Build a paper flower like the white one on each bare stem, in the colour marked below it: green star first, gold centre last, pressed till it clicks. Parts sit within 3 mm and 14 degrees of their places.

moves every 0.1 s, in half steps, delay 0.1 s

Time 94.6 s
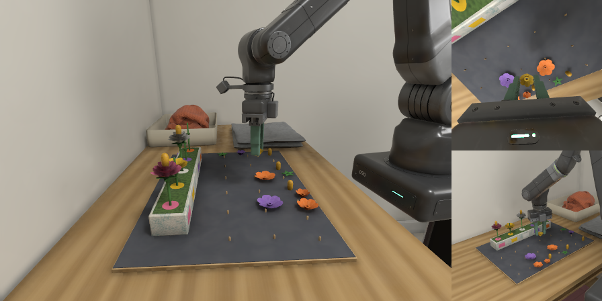C519 R515548387500600500535500594030e583425388

R400472467500508500500
R398476467500508502500
R398478467500510502500
R400482467500510500500
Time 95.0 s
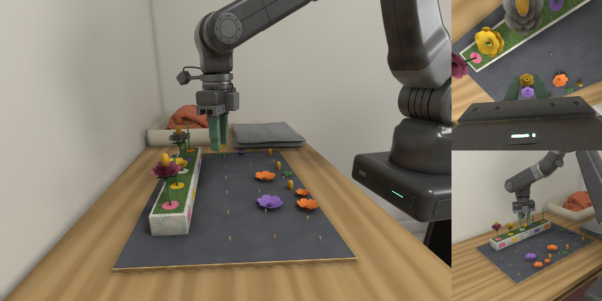C519 R492543380500600500541499591030e571432384

R406488468498508502500
R418494473498508502500
R445498481500506502500
R471504489500504502500
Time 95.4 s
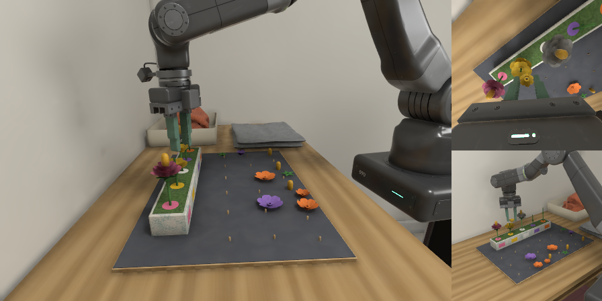C519 R472541374500600500547500588030e558443381

R488506497
R498506500
R502504500
hold
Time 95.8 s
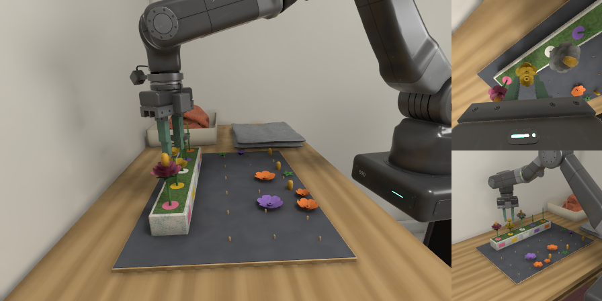C519 R470542373500600500548500588030e555447379

hold
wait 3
R502502500
R502506500
R502508500
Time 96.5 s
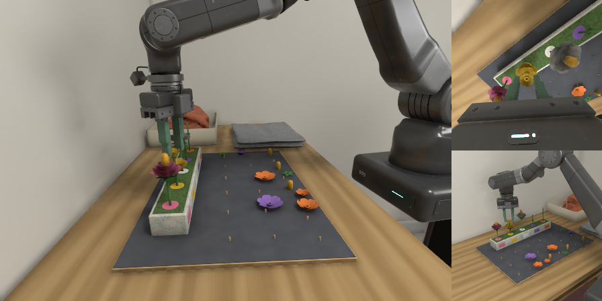C519 R470543373500600500548500588030e555447379

R502506502
hold
R502504500
R502512500
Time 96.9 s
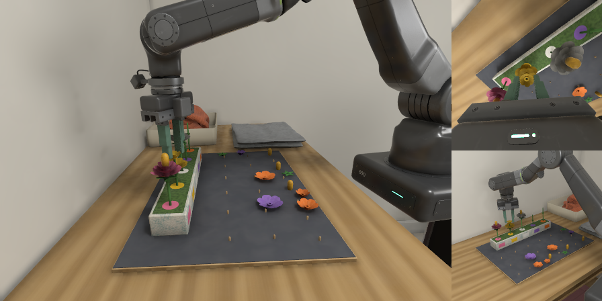C519 R470544373500600500548500588030e554447379

R502520500500500500510
hold
R502502500
hold
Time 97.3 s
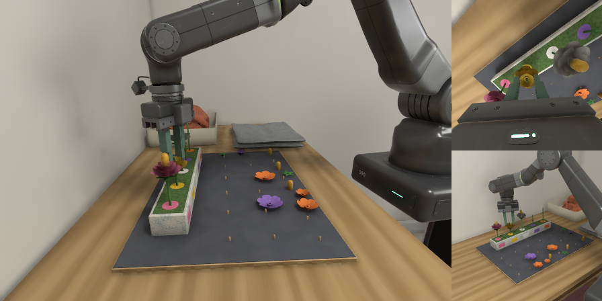C519 R470547373500600500548500588035e553448379

hold
hold
R502486502
R506472503500500500484
R526466506500498500500
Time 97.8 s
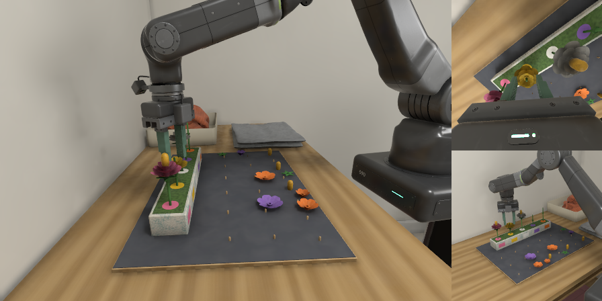C519 R470546373500600500548500588040e554448379

R551470508500496500500
R579482515500494500500
R597498518500494500500
R605510521500494500500
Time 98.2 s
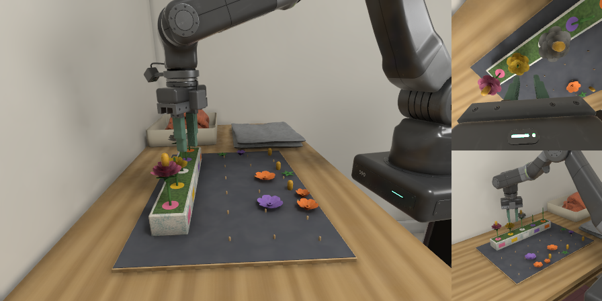C519 R480541375500600500546500589023e563439381

R605518521500494498500
R603522521500492498500
R603528519500492500500
R603532519500494500500
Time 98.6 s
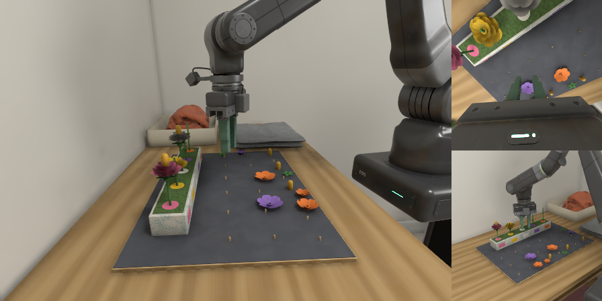C519 R503544379500600500541500591024e576429384

R601536519500494498500
R597540518500492498500
R591546518500492500500
R581550517500494500500
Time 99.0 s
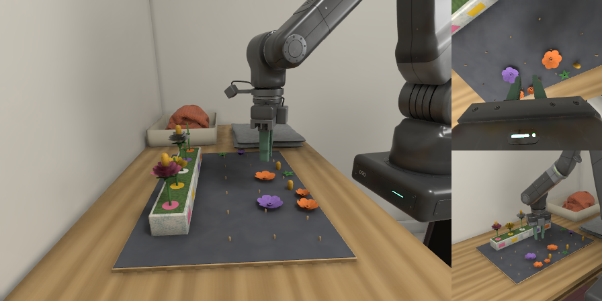C519 R524553383500600500536500593024e585424386

R567550514500496500500
R538540507
R512526503500498500500
R502512500
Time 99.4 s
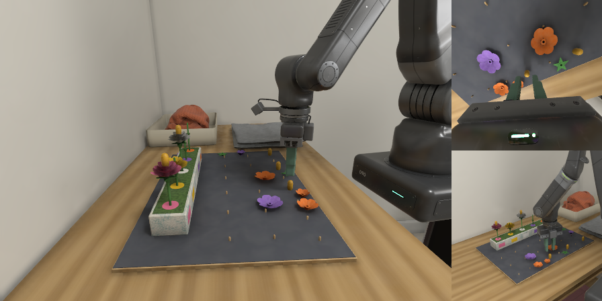C519 R538563386500600500533500594024e585424385

hold
hold
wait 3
R500500500
hold
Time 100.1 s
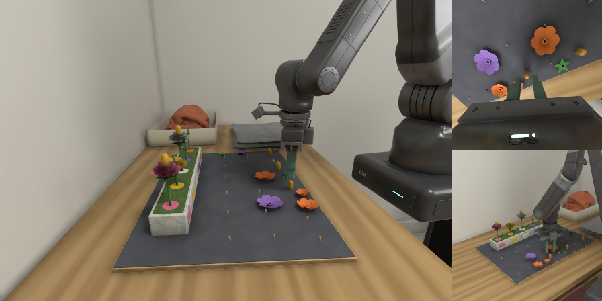C519 R538565386500600500532500595024e583425384

hold
hold
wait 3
R502514500
R502530500
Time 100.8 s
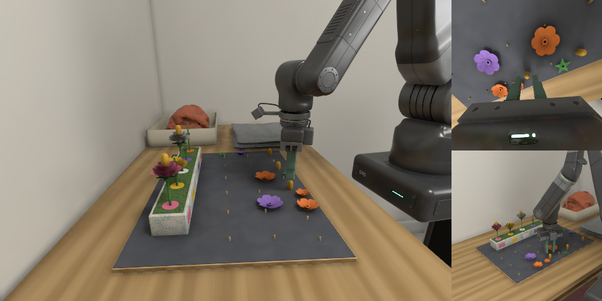C519 R538565386500600500532500595024e583425384

R502532500
R502524502
R502514502
hold
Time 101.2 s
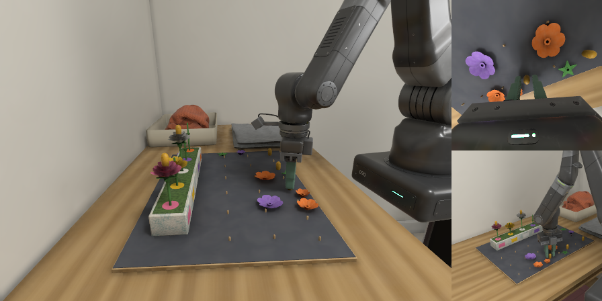C519 R538572386500600500532500595024e578429382

hold
R502498500500500500486
hold
hold
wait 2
